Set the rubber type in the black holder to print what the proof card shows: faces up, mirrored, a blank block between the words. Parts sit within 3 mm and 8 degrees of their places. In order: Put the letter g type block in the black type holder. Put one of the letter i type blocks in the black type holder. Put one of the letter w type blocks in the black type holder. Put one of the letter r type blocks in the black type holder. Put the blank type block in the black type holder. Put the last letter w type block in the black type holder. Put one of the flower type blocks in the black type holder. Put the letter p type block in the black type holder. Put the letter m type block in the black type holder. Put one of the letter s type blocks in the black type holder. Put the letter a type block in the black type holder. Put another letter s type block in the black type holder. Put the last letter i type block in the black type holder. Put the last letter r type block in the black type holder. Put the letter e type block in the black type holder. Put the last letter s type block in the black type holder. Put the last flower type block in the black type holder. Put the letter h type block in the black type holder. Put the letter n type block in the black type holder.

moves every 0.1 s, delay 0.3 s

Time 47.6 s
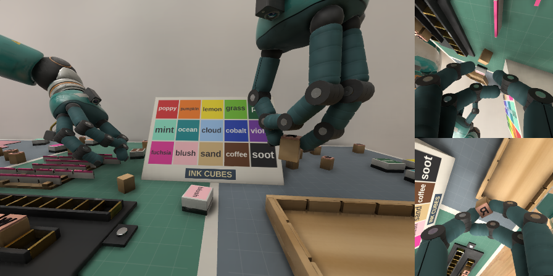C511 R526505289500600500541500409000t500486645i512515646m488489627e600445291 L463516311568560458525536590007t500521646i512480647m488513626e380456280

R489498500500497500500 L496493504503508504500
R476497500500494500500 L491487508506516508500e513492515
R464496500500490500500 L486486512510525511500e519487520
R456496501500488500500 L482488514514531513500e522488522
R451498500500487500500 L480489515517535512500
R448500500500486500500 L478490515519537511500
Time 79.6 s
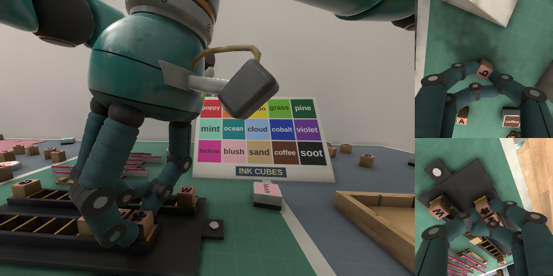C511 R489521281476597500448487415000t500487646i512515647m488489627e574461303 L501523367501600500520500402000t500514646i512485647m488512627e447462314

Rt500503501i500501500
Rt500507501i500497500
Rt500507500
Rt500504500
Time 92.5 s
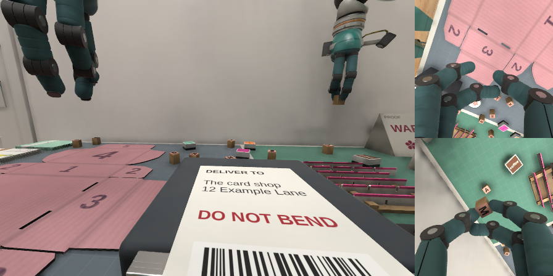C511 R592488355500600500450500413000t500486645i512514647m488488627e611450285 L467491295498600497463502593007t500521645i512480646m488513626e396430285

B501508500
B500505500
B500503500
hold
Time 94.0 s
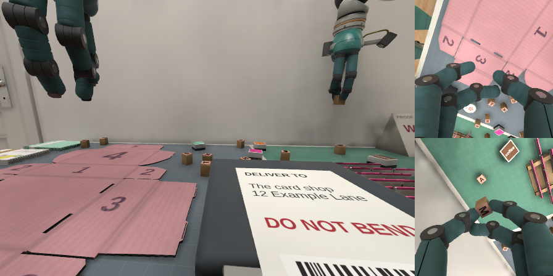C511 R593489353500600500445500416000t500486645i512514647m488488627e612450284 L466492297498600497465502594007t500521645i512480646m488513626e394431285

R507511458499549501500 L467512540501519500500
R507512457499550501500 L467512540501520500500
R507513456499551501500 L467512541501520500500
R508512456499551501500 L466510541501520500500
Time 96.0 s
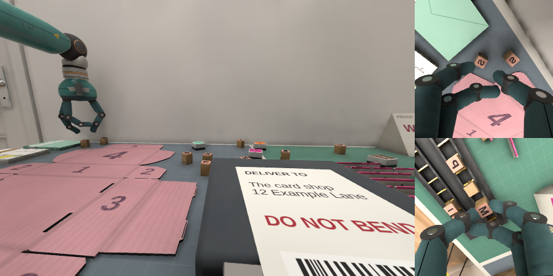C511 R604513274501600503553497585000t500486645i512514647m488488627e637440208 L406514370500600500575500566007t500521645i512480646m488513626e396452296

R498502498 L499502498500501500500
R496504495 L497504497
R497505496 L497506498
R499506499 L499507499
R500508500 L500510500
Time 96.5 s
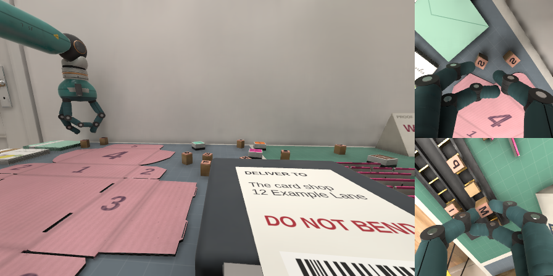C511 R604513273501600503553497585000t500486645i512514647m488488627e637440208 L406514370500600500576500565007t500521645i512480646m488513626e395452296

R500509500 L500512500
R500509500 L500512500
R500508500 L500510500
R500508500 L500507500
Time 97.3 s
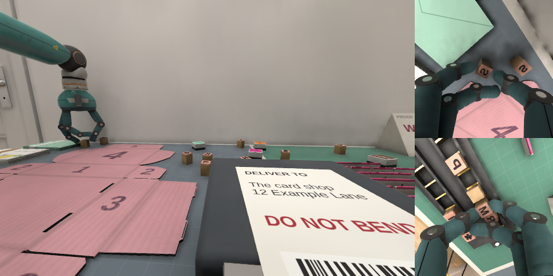C511 R603519272501600503553497585000t500486645i512514647m488488627e637440209 L405522369500600500576500565007t500521645i512480646m488513626e395455295

hold
Lt500493500i500507500
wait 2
Lt500497500
Li500504500
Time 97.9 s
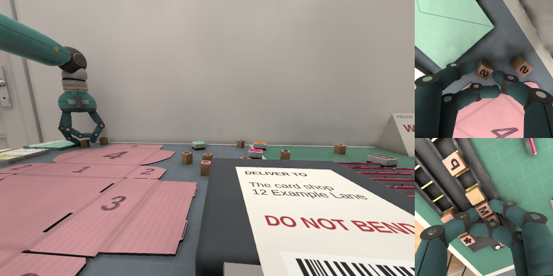C511 R603521272501600503553497585000t500486645i512514646m488488627e637440210 L405523369500600500576500565006t500520645i512481647m488513626e395455295

Lt500495499i500505499
Lt500493499i500506499
Lt500490498i500506498
Lt500489496i500507497
Lt500488495
Lt500488494i500509495
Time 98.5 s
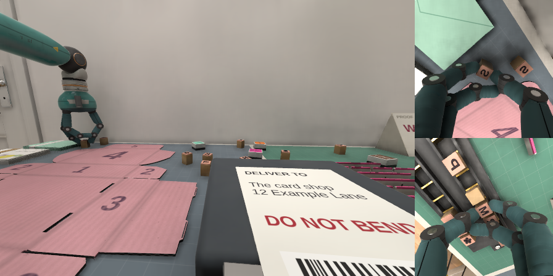C511 R603521272501600503553497585000t500486645i512514646m488488627e637440210 L405523369500600500576500565000t500516646i512486647m488512627e395455295

hold
Rt500494500i500506500
Rt500489500i500511500
Rt500486499i500514499
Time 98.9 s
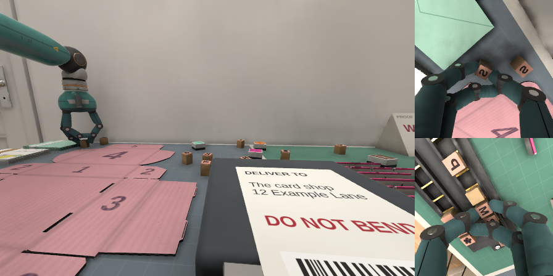C511 R603521272501600503553497585000t500486645i512514646m488488627e637440210 L405523369500600500576500565000t500514646i512485647m488511627e395455295

Rt500495500i500507500
Rt500502500i500499500
Rt500505501i500494501
hold
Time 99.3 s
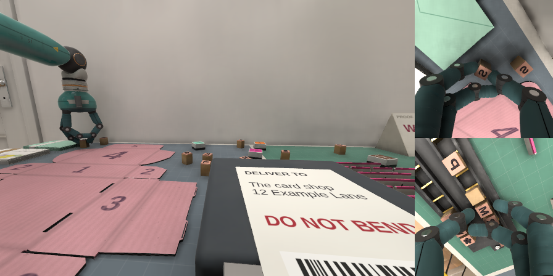C511 R603521272501600503553497585011t500477645i512523646m488487626e637440210 L405523369500600500576500565000t500513645i512485646m488511627e395455295

hold
hold
hold
R500484500 L500484500
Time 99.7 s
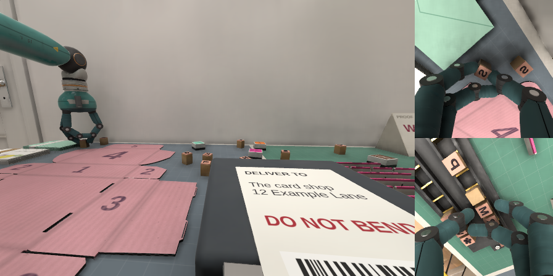C511 R603521272501600503553497585009t500479645i512521647m488487626e637440210 L405523369500600500576500565000t500513645i512485646m488511627e395455295

R500471500500499500500 L502470498500501500500
R502477501500495500500 L512468492500504500500
R503490503500492500500 L524476484500507500500
R504496505500488500500 L538482477500512500500
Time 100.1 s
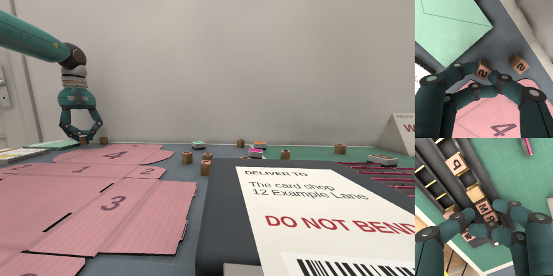C511 R603516272501600503553497585007t500479645i512520647m488487626e637440209 L405518369500600500576500565000t500513645i512485646m488511627e395454295

R506497505500485500500e502504501 L548486470500516500500
R506497505500484500500 L554487467500517500500
R506497505500485500500 L555488466499517500500e501489497
R506497505499485500500 L554490466499517500500e505490501
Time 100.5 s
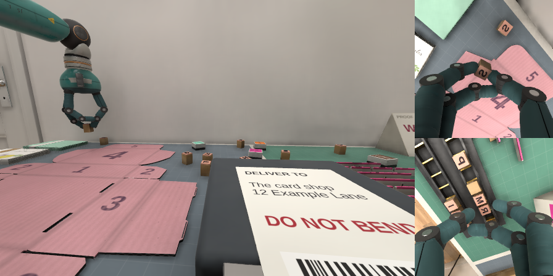C511 R604512274501600503540497592007t500479645i512520647m488487626e637440207 L418508361500600501584500554000t500513645i512485646m488511627e392449291

R506497505499484500500 L554491467499517500500e509491505
R506497505500484500500 L554493467499517500500
R506497505500485500500 L554496467499517500500
R506497505500485500500 L554498467500517499500
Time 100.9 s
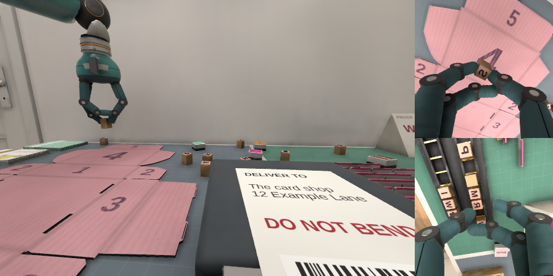C511 R607511276500600503518498598007t500479645i512520647m488487626e637441208 L441504347500600501595500531000t500513645i512485646m488511627e392444290

R505498506499484500500 L555500466500518499500
R505498506499484500500 L554500466499518500500e529494518
R506498505500484500500 L555500467499517500500e535492519
R507498505500485500500 L555499467500517500500e539491518
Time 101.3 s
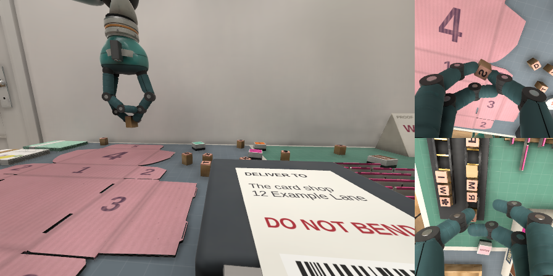C511 R609509278499600502494498600007t500479645i512520647m488487626e638441209 L465502332500600501600500505000t500513645i512485646m488511627e398442295

R506498505500485499500 L555497466500517499500
R505498505500484499500 L554495467500517499500
R505498506500484500500 L554494467500517500500
R506499505500485500500 L554494467499517500500
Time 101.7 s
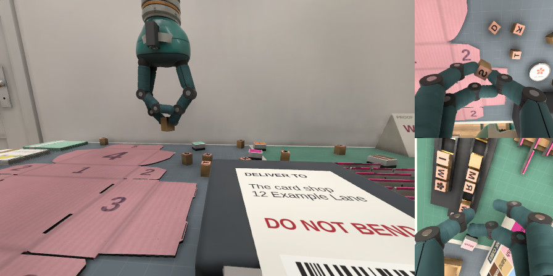C511 R612508280499600501471499596007t500479645i512520647m488487626e638442211 L489502318499600501598501479000t500513645i512485646m488511627e413439303

R506499505500485500500 L555494467499517499500e555493505
R506499505500484500500 L554494467500517499500
R506499505500484500500 L554494467500518499500
R506499505499485499500 L554498467500517500500
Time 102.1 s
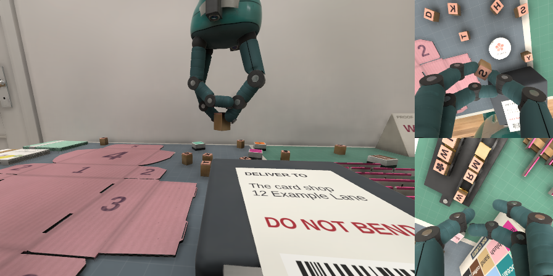C511 R614508283499600501450499586007t500479645i512520647m488487626e638442212 L512499303499600500589501455000t500513645i512485646m488511627e435437308

R505499505500485499500 L553502467500517500500
R505500506500484500500 L553508467500517499500e556503485
R506500505500484500500 L553515468500517499500
R506500505500485500500 L552519469500516499500
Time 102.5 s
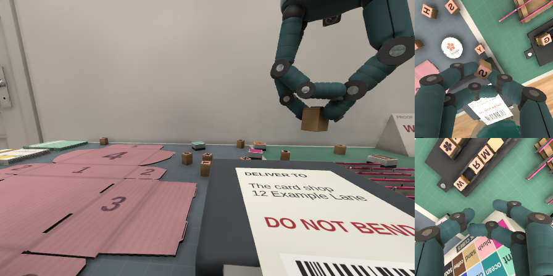C511 R617507285499600500431500572007t500479645i512520647m488487626e639442214 L536498289499600500575501434000t500513645i512485646m488511627e460435307

R506500505500485499500 L551519469500516499500
R505499505500486499500 L546519471500515499500
R504500504500487500500 L540519476500513499500
R503500503500490500500 L530516482500510499500
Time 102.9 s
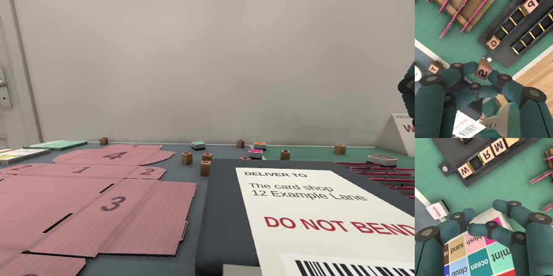C511 R620507287499600500416499554007t500479645i512520647m488487626e639443216 L558504275500600500556500417000t500513645i512485646m488511627e485439299

R503500502500494500500 L521511488500506499500
R501500501500497500500 L510506494500503499500
L503502498
hold
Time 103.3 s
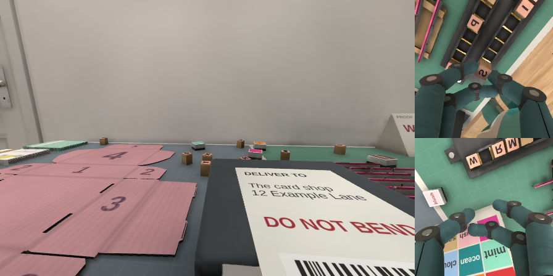C511 R621507289500600500408500539007t500479645i512520647m488487626e639443217 L574511265500600500540500408000t500513645i512485646m488511627e502446289

hold
L500504499501502500500
L500508499502504500500
L500512499502504500500
L500513500
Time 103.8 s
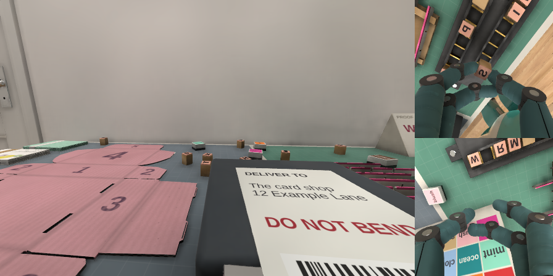C511 R621507289500600500407500537007t500479645i512520647m488487626e639443218 L576512264501600500539500408000t500513645i512485646m488511627e504447287

L500512500
L500510500
L500509500
L500508500
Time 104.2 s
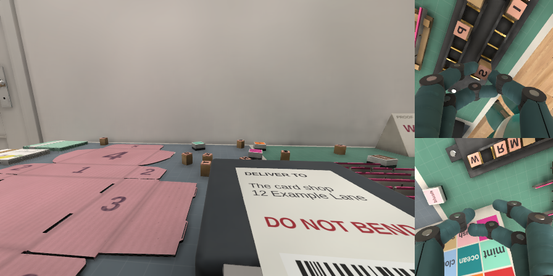C511 R621507289500600500407500537007t500479645i512520647m488487626e639443218 L576517264501600502534502406000t500513645i512485646m488511627e505449286

L500505500
L500502500
hold
hold
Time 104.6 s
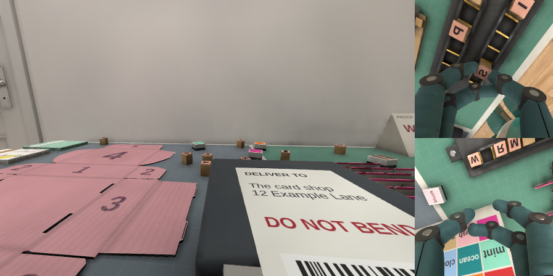C511 R621507289500600500407500537007t500479645i512520647m488487626e639443218 L576521264501600502534502406000t500513645i512485646m488511627e505451287

Lt500511500i500494500
Lt500517499i500491500
Lt500518498i500489500
Lt500505500i500495500
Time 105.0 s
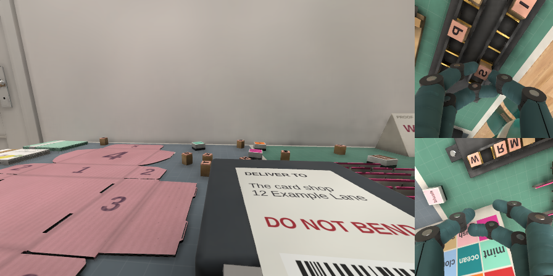C511 R621507289500600500407500537007t500479645i512520647m488487626e639443218 L576521264501600502534502406000t500513645i512485646m488511627e505451287

Lt500495501i500502500
Lt500492501
Lt500494501
Li500502500
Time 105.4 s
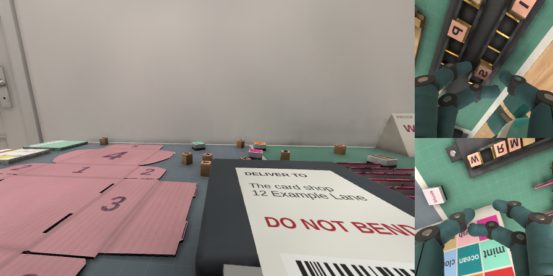C511 R621507289500600500407500537007t500479645i512520647m488487626e639443218 L576521264501600502534502406017t500529644i512476646m488513626e505451287

hold
hold
hold
R497491507 L500485500
R494481516 L498470501500498500500
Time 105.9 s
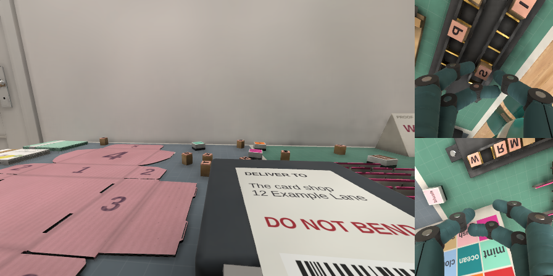C511 R621507289500600500407500537007t500479645i512520647m488487626e639443218 L576521264501600502534502406007t500521646i512480646m488513626e505451287

R490474526 L488470508500488500500
R487471532 L476477516499477501500
R485468537 L464477525499467501500
R484465539 L457475530499459500500e456474525
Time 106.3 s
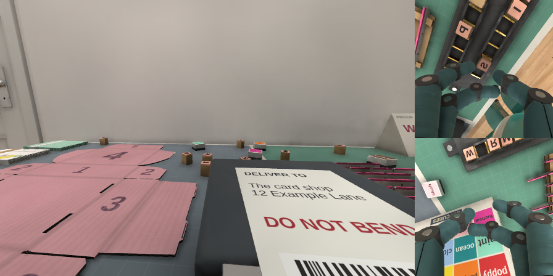C511 R620502294500600500407500537007t500479645i512520647m488487626e639443221 L575513264501600503537502407007t500521646i512480646m488513626e504448287

R483467540e488498550 L452481533500454500500
R483476541 L450490534500452500500
R483497542 L448496534499450500500
R484520542 L449498535499450500500
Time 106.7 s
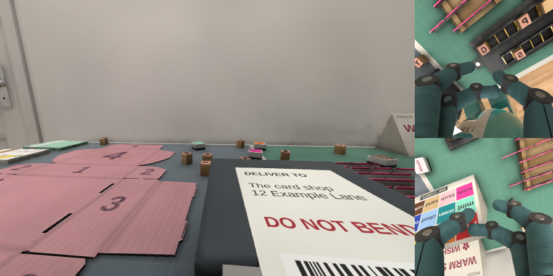C511 R615489308500600500407500537007t500479645i512520647m488487626e638445239 L561504273500600502573501432007t500521646i512480646m488513626e490439296

R485533540 L449500535499450501500
R485537538 L449501535499450501500e447488505
R485536538 L448502535500450500500
R485534539 L449503534500451500500
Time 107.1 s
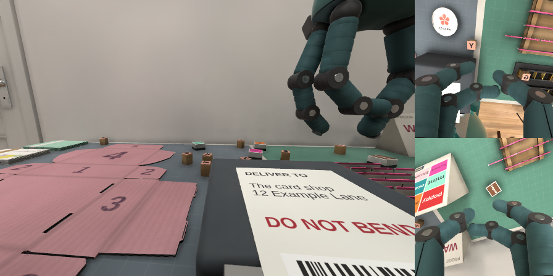C511 R607489328500600499407500537007t500479645i512520647m488487626e632446258 L537501290500600501600500508007t500521646i512480646m488513626e467432304

R486533534 L454508531500456500500
R489532528e483512522 L461512527500461500500
R493526520 L470512520500470501500
R495517513 L480509513500480501500
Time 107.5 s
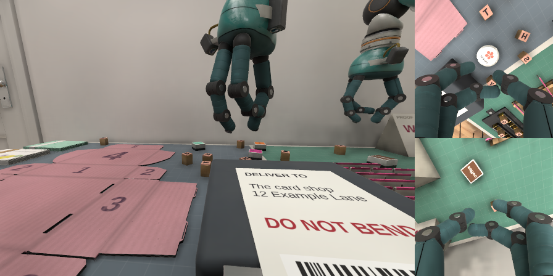C511 R601504344500600500407500537007t500479645i512520647m488487626e624453273 L515503305500600499569500572007t500521646i512480646m488513626e444428306

R497509506 L490504507500490500500
R499503502
hold
hold
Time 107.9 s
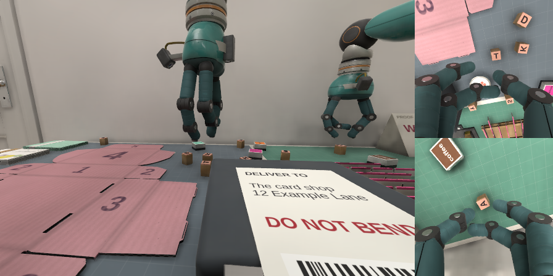C511 R598514352500600500407501537007t500479645i512520647m488487626e618458281 L503507313500600500536500593007t500521646i512480646m488513626e431430305

hold
R503506501
R505513503500500501500
R503516502
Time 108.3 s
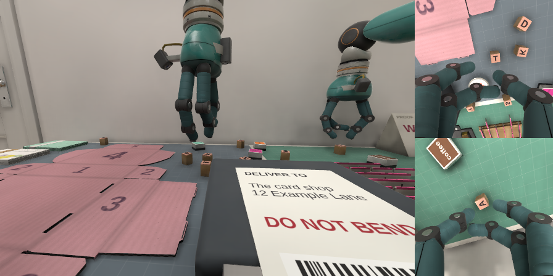C511 R598514352500600500407500537007t500479645i512520647m488487626e617458281 L503507313500600499535500594007t500521646i512480646m488513626e430430305

R501515501
R500511500
R500507500
hold
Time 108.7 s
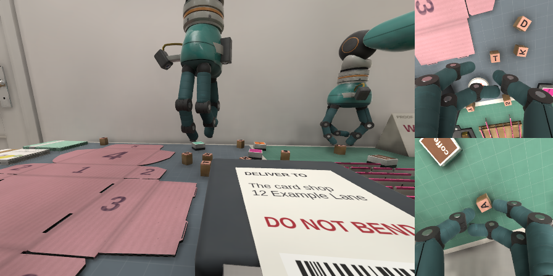C511 R599519353500600500407500537007t500479645i512520647m488487626e617460281 L503507313500600500535500594007t500521646i512480646m488513626e430430305

R500501500
hold
R500500500
Rt500507500i500493500
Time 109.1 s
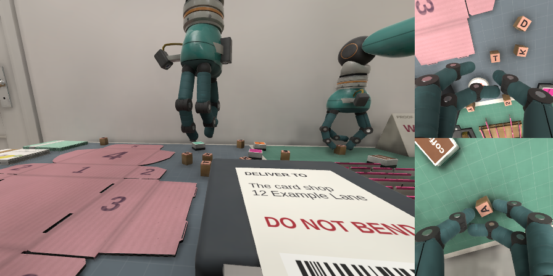C511 R599522353500600500407500537007t500479645i512520647m488487626e618462281 L503507313500600500535500594007t500521646i512480646m488513626e430430305

hold
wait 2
Rt500503499i500496499
Rt500505499i500495498
Rt500507498i500493497
